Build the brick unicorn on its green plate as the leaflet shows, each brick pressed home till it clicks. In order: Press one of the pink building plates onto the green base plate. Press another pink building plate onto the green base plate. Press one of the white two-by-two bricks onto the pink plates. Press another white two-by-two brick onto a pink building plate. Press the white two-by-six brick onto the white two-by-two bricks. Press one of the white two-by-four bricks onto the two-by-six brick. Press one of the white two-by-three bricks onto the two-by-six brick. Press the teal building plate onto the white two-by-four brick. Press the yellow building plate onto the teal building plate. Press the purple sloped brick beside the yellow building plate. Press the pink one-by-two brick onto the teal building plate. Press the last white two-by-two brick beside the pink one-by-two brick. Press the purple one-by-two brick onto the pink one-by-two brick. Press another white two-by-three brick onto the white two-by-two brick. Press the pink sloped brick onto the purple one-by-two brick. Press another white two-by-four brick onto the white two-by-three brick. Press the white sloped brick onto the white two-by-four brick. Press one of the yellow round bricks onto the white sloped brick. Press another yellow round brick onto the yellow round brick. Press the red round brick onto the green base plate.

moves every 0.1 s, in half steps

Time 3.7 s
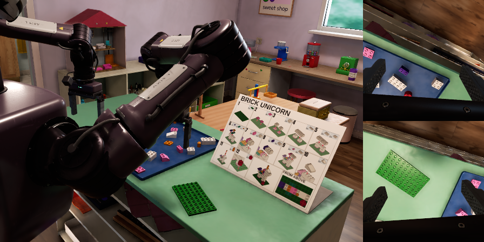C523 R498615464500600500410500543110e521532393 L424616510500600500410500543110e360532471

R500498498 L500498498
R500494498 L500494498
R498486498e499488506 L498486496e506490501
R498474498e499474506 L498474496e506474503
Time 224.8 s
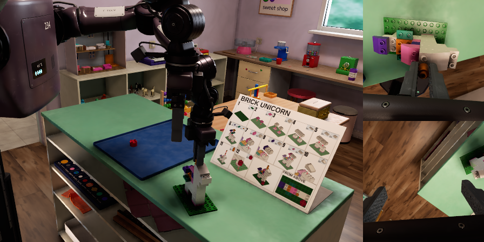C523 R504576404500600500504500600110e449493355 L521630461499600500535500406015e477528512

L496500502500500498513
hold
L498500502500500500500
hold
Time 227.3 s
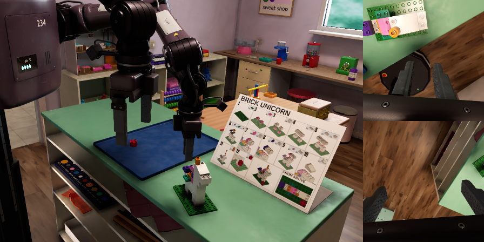C523 R480575395500600500529500596110e418493360 L512617446500600500510500400028e482521509

B490518463
B495509481
hold
hold
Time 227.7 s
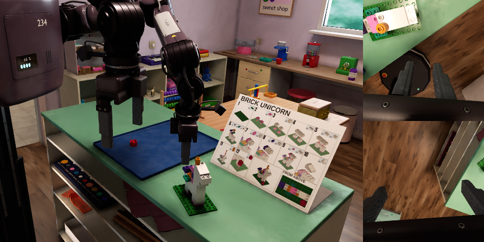C523 R477576394500600500534500594110e409493363 L510618443500600500505500400028e483521507

hold
hold
hold
hold
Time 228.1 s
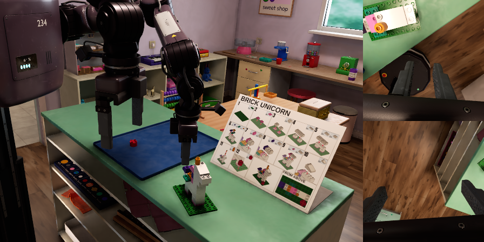C523 R477576393500600500534500594110e409493363 L510618442500600500505500400028e483521507

hold
hold
hold
L497500506
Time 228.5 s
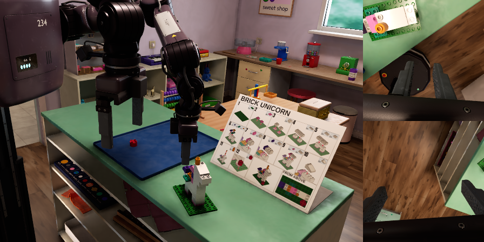C523 R477576393500600500534500594110e409493363 L510618443500600500505500400028e483521507

L496502529500496500500
L495506555500490500500
L494510583500488500500
L494512601500490500500
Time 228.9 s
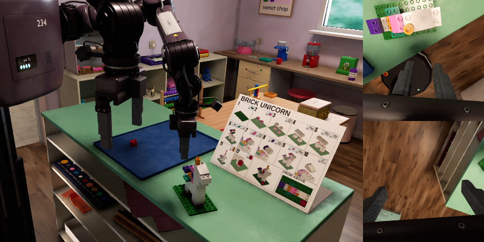C523 R477576393500600500534500594110e409493363 L509620456500600500511500401028e484521517

L495514607500490500500
L493516608500490500500
L491516608500490500500e483502587
L491516606500490500500
